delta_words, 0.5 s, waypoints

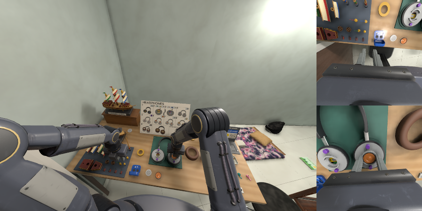R 116 764 364, 0 100 0, 99 0 -16, 39. L -214 611 277, 1 100 0, 99 -1 -12, 21. Base. Camera 809, 0 63 78, 100 0 0

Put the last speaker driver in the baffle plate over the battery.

R right 0 tipaway 0 open 15 L right 1 B500500500
